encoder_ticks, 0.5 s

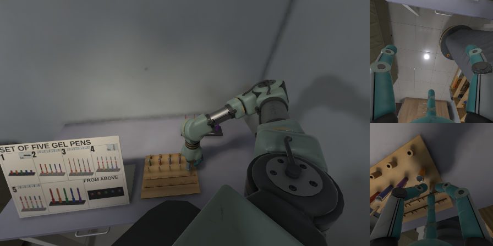R joints 78 71 -110 126 90 -80 -91, 332 -351 56, 0 0 -100, -99 11 0, 20, tips 0 -18 146, 16 9 147, -16 9 147. L joints 109 58 -81 126 -115 132 -67, 359 268 370, 0 1 -100, 0 -100 -1, 142, tips 0 82 147, 71 -41 147, -71 -41 147. Torso joints 377. Base. Head -45 42. Camera 84 -60 669, 52 -52 -67, -71 -71 0
2933,2861,796,3478,3067,1142,1011,20,0,-18,146,16,9,147,-16,9,147,3291,2711,1129,3481,744,3545,1287,142,0,82,147,71,-41,147,-71,-41,147,377,0,0,2048,1538,2527

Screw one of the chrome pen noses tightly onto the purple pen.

2907,2849,793,3460,3036,1167,1008,18,0,-16,146,14,8,147,-14,8,147,3291,2711,1129,3482,744,3545,1288,142,0,82,147,71,-41,147,-71,-41,147,377,0,0,2048,1538,2527
